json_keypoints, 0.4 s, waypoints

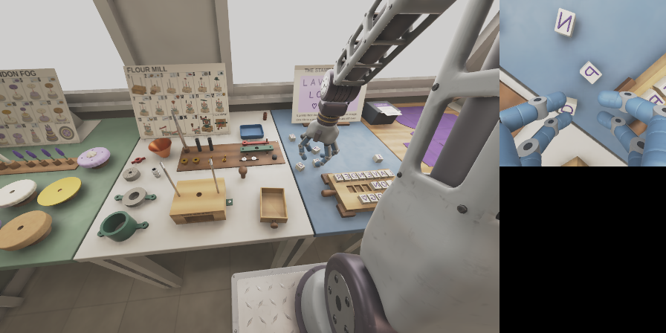R 737 -95 64, 0 -1 -100, -71 -70 1, 33, tips 18 -25 131, 18 24 131, -18 26 147, -18 -22 147. Base. Camera 322 182 489, 67 -7 -73, -10 -99 0
{"arm": {"points": [737.2, -94.5, 183.8, 756.0, -76.7, 63.6, 718.1, -113.8, 63.9], "thumb": [18.4, -24.8, 130.5], "index": [18.4, 24.3, 130.6], "middle": [-18.4, 26.2, 146.7], "ring": [-18.4, -22.3, 146.9]}, "base": [0.0, 0.0, 0.000]}

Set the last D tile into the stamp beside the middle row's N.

{"arm": {"points": [747.7, -75.5, 171.0, 770.9, -62.9, 50.9, 723.8, -87.9, 51.0], "index": [18.4, 24.5, 130.7], "ring": [-18.4, -22.4, 147.0]}, "base": [0.0, 0.2, 0.000]}
